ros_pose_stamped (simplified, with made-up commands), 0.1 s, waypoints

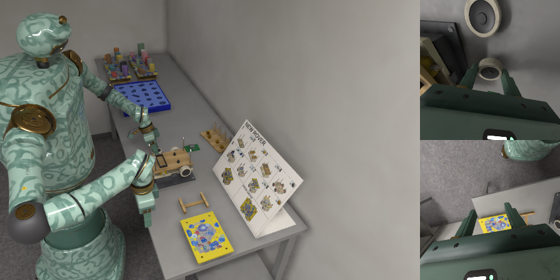R 376 -366 223, 1 0 -100, -26 97 0, 62. L 403 189 40, 31 -11 -94, -6 99 -13, 50. Base. Camera 447 -1028 1008, 14 79 -59, 99 -13 6
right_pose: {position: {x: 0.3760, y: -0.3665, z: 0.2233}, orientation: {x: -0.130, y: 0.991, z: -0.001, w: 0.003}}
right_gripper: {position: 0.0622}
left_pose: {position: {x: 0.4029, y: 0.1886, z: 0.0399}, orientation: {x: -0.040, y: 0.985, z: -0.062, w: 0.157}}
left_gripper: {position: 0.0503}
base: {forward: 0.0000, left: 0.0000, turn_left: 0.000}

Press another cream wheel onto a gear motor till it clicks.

right_pose: {position: {x: 0.3755, y: -0.3667, z: 0.2228}, orientation: {x: -0.128, y: 0.992, z: 0.003, w: 0.003}}
left_pose: {position: {x: 0.3973, y: 0.1772, z: 0.0519}, orientation: {x: -0.291, y: 0.916, z: -0.260, w: 0.094}}
left_gripper: {position: 0.0383}
base: {forward: 0.0004, left: 0.0003, turn_left: 0.000}
